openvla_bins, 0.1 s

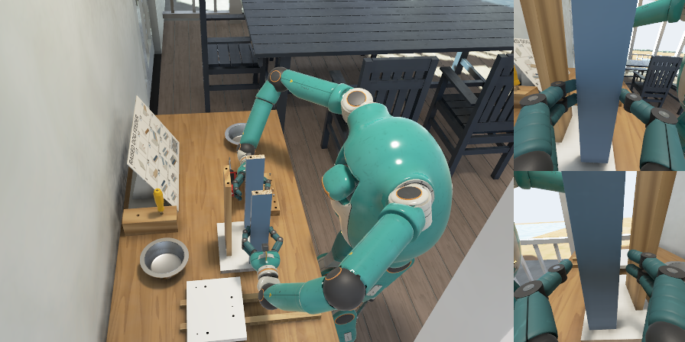R -13 80 1528, 13 68 -72, -99 6 -12, 80, tips 0 -49 146, 12 48 147, -12 47 147. L 11 193 1396, -13 -68 72, 99 -7 11, 53, tips 0 34 145, 12 -36 146, -12 -36 146. Base. Camera 1283, 4 -73 -68

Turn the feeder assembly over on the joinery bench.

128 128 128 128 128 128 162 128 128 128 128 128 128 128 128 128 128 128 128 128 128 128 77 128 128 128 128 128 128 128 128 128 128 128 128
